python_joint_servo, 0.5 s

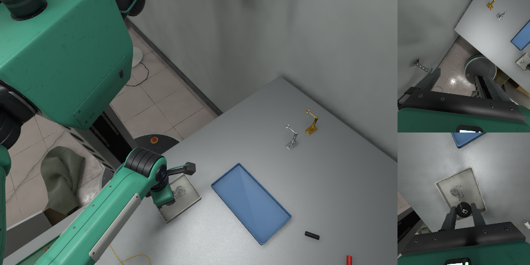R joints 87 43 -109 132 -106 76 -138, 391 -151 54, 0 0 -100, 76 -65 0, 35. L joints 2 127 16 120 131 -85 33, 403 377 402, 0 0 -100, 0 -100 0, 110. Torso joints 620. Camera 651 -266 744, -34 42 -84, 88 46 -12
right.servo_j([1.527, 0.751, -1.908, 2.298, -1.845, 1.320, -2.414])
right.gripper.move(0.035)
left.servo_j([0.037, 2.223, 0.282, 2.093, 2.287, -1.489, 0.576])
left.gripper.move(0.110)
torso.move(0.620)

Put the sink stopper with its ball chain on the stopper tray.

right.servo_j([1.459, 0.766, -1.954, 2.277, -1.945, 1.280, -2.419])
right.gripper.move(0.028)
left.servo_j([0.035, 2.224, 0.283, 2.092, 2.287, -1.489, 0.576])
